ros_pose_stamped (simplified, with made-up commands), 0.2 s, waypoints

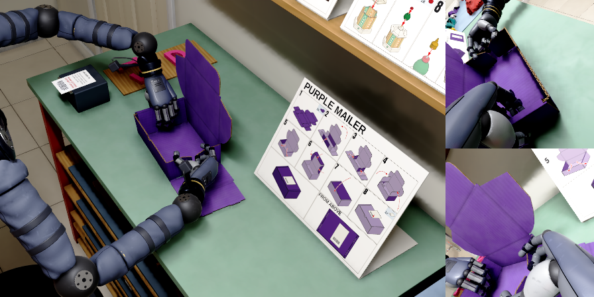R 560 -115 73, -2 99 -14, 100 2 -1, 43, tips 20 5 122, 15 83 125, 6 44 74, -10 40 66, -22 39 60. L 542 98 34, 0 11 -99, -5 99 11, 24, tips 15 -29 123, 21 -67 125, 4 -70 125, -13 -67 121, -27 -68 109. Base. Camera 96 -1261 1182, 33 67 -67, 90 -44 -1
right_pose: {position: {x: 0.5596, y: -0.1148, z: 0.0729}, orientation: {x: -0.531, y: -0.535, z: -0.457, w: 0.473}}
right_gripper: {position: 0.0430}
right_thumb: {thumb_x: 0.0199, thumb_y: 0.0053, thumb_z: 0.1217}
right_index: {index_x: 0.0154, index_y: 0.0830, index_z: 0.1253}
right_middle: {middle_x: 0.0061, middle_y: 0.0436, middle_z: 0.0741}
right_ring: {ring_x: -0.0097, ring_y: 0.0400, ring_z: 0.0659}
right_little: {little_x: -0.0217, little_y: 0.0388, little_z: 0.0597}
left_pose: {position: {x: 0.5418, y: 0.0982, z: 0.0342}, orientation: {x: -0.023, y: 0.998, z: 0.057, w: 0.001}}
left_gripper: {position: 0.0242}
left_thumb: {thumb_x: 0.0153, thumb_y: -0.0295, thumb_z: 0.1231}
left_index: {index_x: 0.0211, index_y: -0.0669, index_z: 0.1248}
left_middle: {middle_x: 0.0041, middle_y: -0.0703, middle_z: 0.1246}
left_ring: {ring_x: -0.0128, ring_y: -0.0672, ring_z: 0.1215}
left_little: {little_x: -0.0273, little_y: -0.0678, little_z: 0.1094}
base: {forward: 0.0000, left: 0.0000, turn_left: 0.000}

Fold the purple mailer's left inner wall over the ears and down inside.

right_pose: {position: {x: 0.5594, y: -0.1094, z: 0.0628}, orientation: {x: -0.536, y: -0.531, z: -0.450, w: 0.478}}
right_gripper: {position: 0.0515}
right_thumb: {thumb_x: 0.0103, thumb_y: 0.0011, thumb_z: 0.1208}
right_index: {index_x: 0.0093, index_y: 0.0908, index_z: 0.1237}
right_middle: {middle_x: 0.0061, middle_y: 0.0436, middle_z: 0.0742}
right_ring: {ring_x: -0.0098, ring_y: 0.0401, ring_z: 0.0657}
right_little: {little_x: -0.0215, little_y: 0.0388, little_z: 0.0597}
left_pose: {position: {x: 0.5445, y: 0.1009, z: 0.0316}, orientation: {x: -0.014, y: 1.000, z: 0.021, w: 0.000}}
left_gripper: {position: 0.0059}
left_thumb: {thumb_x: 0.0154, thumb_y: -0.0351, thumb_z: 0.1221}
left_index: {index_x: 0.0212, index_y: -0.0618, index_z: 0.1238}
left_middle: {middle_x: 0.0040, middle_y: -0.0683, middle_z: 0.1246}
left_ring: {ring_x: -0.0128, ring_y: -0.0663, ring_z: 0.1215}
left_little: {little_x: -0.0273, little_y: -0.0662, little_z: 0.1094}
